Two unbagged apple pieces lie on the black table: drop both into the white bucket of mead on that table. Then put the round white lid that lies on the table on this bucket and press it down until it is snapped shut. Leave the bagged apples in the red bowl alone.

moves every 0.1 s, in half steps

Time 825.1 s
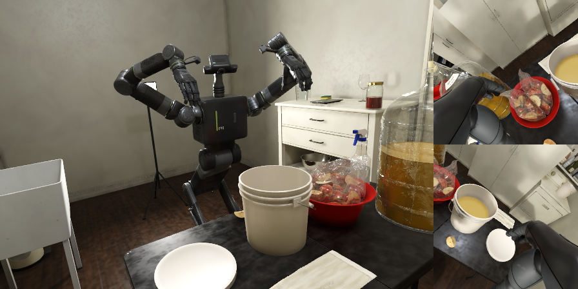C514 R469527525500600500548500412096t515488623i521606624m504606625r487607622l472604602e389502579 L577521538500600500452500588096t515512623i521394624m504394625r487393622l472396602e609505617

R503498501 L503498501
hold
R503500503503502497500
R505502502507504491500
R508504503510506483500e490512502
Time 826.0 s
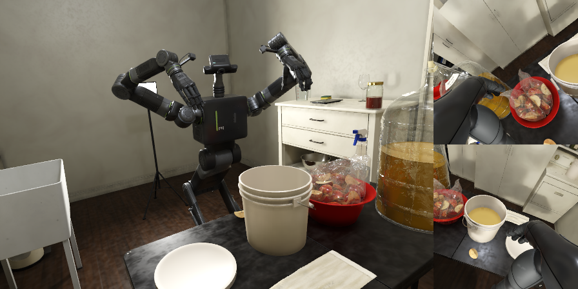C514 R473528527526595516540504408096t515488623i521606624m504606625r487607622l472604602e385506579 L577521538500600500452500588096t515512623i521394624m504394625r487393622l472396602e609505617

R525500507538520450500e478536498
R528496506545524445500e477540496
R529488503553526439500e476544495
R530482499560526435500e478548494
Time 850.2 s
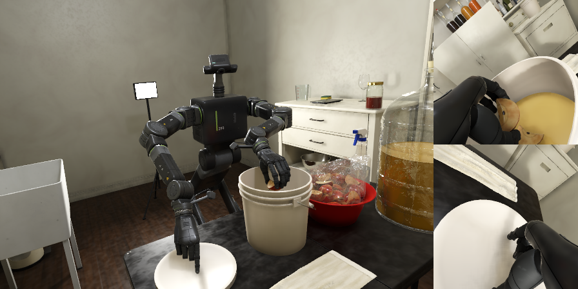C514 R467644435500600500521500402070t516488623i515601625m506544575r490540566l479538561e427557519 L539599467512592461473540588051t515486624i521421626m504420626r488428622l473425609e573558572

R502508504 Lt500502500i500498500m500498500r500497500l500496500
R500510504 Lt500505500i500494500m500495500r500494500l500494500
R500496504i500505498 Lt500512500i500490500m500490500r500484500l500485499
Ri500506498 Lt500518500i500485500m500486500r500481500l500482497
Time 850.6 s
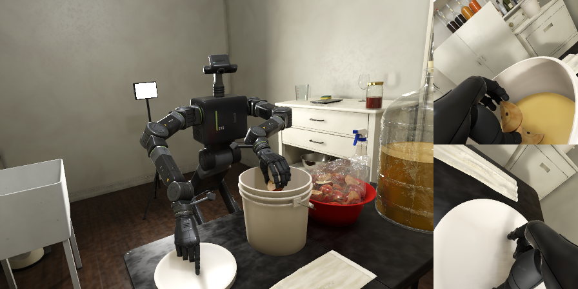C514 R467644436500600499521499402070t515488622i515602625m506544575r490540566l479539560e427557519 L539599467512591461473540588062t515492624i521415626m504414626r488419622l472416610e573558572

Ri500506498 Lt500518500i500484500m500484500r500482499l500483495
Ri500504499 Lt500515498i500487499m500484499r500486500l500489495
Ri500502499 Lt500507498i500490498r500491500l500492496
Ri500499500 Lt500503499r500493500
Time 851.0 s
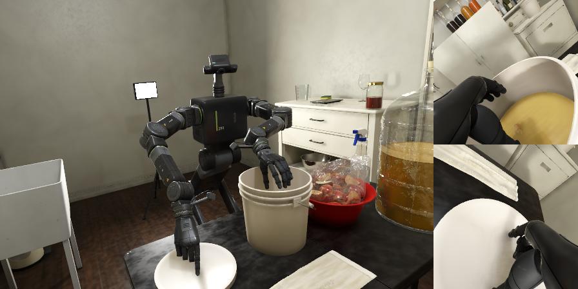C514 R467645435500600500521500402073t515487622i515607623m506544575r490540566l479539560e427557519 L539599467512592462473540588096t515511623i521398625m504396626r488399622l472399604e573558572

Li500497499m500499500r500495500
Rt499501500
hold
R502502504 L502484504500502500500
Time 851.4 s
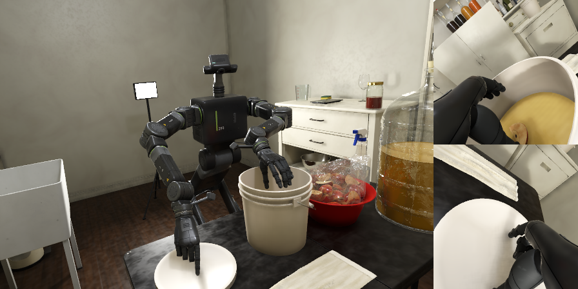C514 R467645436500600500521500402072t515488622i515606623m506544575r490540566l479539560e427557519 L539599467512592461473540588096t515513623i521394624m504394625r487393622l472396602e573558572

R502510504 L502462504500504500500
R502514514 L502434504502506499500
R502514532t501501500e480506508 L500408504503508501500
R502514553t502501500e462502513 L492406523504512500500
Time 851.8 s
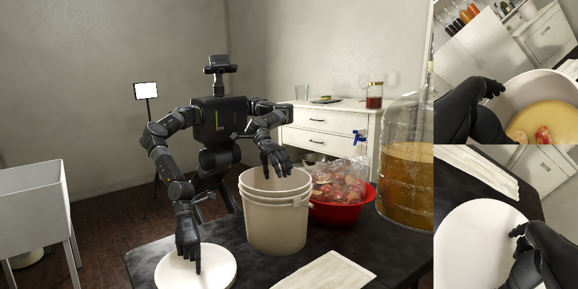C514 R468645437500600500521500402072t512489622i515606623m506544575r490540566l479539560e426558520 L539587467510592462477539589096t515513623i521394624m504394625r487393622l472396602e575552573

R500514569t504501501i501499501 L479420554504514500500
R501514577t504502501 L469448582504514500500e550464521
R503514581t505503501i501498501 L464476597504514500500e550476523
R505514580 L460494603504512500500e543486521
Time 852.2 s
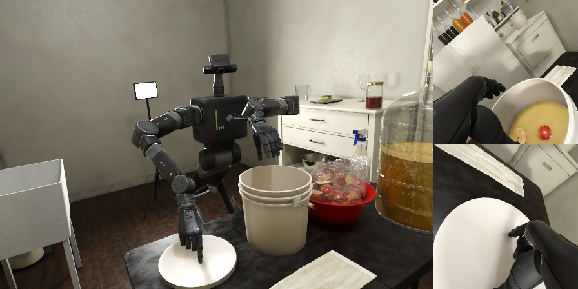C514 R468645451500600500521500402071t514490623i515607623m506544575r490540566l479539560e416555523 L533576482506593464486537592096t515513623i521394624m504394625r487393622l472396602e584544577

R504514578 L459502605504512500500
R502516579t504501500i500497500 L458504604504512500500
R501516582496500500500 L456512604506512500500
R502516584 L454526599506514500500e514504507
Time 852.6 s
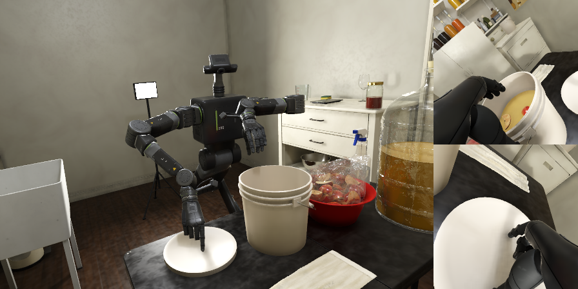C514 R470645466501600500521500402068t516491623i515605623m506544575r490540566l479539560e408556528 L524577503504594465494535594096t515513623i521394624m504394625r487393622l472396602e591544580

R502516584t503501501i500498501 L453544591506514500500e508510503
R503518581i500501501 L456562576507516501500
R503518581 L459582558507516501500
R501508575497498499500t503500500 L464596539507516501500
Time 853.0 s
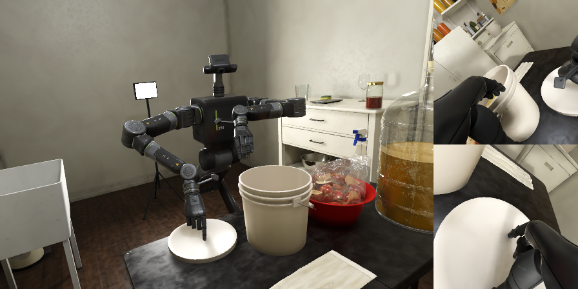C514 R471645481501600500521500402069t516491623i516605624m506544575r490540566l479539560e402556532 L514589519500595469504531595096t515513623i521394624m504394625r487393622l472396602e592549581

R499488556498492496500t503501500 L468604522506514500500e489554494
R488474522501482493500 L473606509504512500500e485556495
R470468480504474490500t500499500 L477606501504512500500e484560498
R458476455505472487500t498497500 L482596499503510501500e483558500
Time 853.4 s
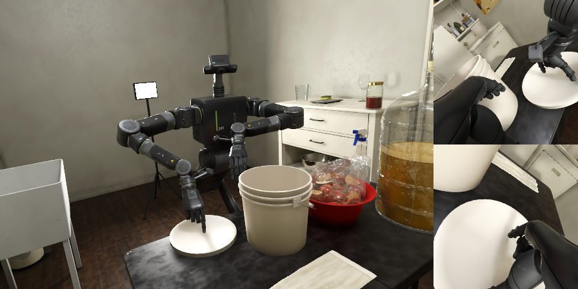C514 R469642487504600502530501404068t518492623i515605624m506544575r490540566l479539560e395555538 L509608521497596472512528595096t515513623i521394624m504394625r487393622l472396602e589562580

R458486450504476488500t497496500 L485580500502510499500e486546502
R461494453504480490500 L487568499503508501500e486540502
R462498455505480491500 L488562498503506501500e486536502
R463498457503482492500 L490554497501506502500e486532502
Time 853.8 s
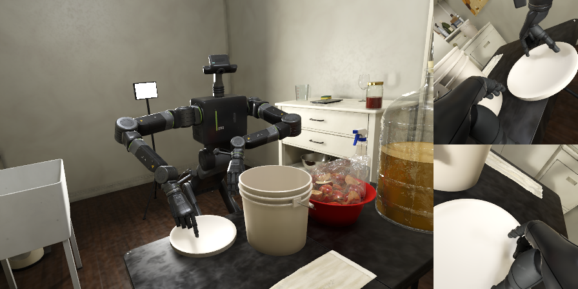C514 R460640476512599508547502412072t516488623i516605624m506544575r490540566l479539560e393553540 L505627520496597475519525595096t515513623i521394624m504394625r487393622l472396602e586570580

R466496458501482493500 L491548499500506500500e486528502
R466498460501482493500e505522496 L492546501500504500500e486528502
R466498460503482492500e509534494 L491544499500504500500
R461500458504480490500 L491540499503504501500
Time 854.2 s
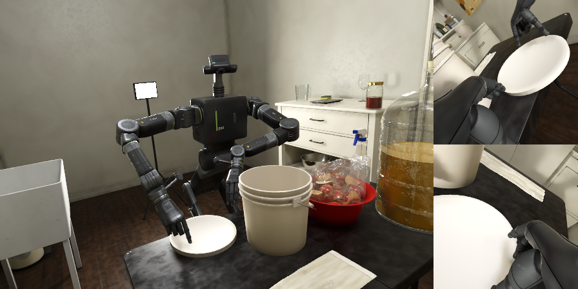C514 R453640468515598511556501417072t516488623i516605624m506544575r490540566l479539560e395556538 L503636520495597476522525594096t515513623i521394624m504394625r487393622l472396602e584576581

R464496454504480490500 L494530500500504500500
R472496464503484492500 L499516503500502500500
R485496478500488496500 L501504502
R493496494499494498500
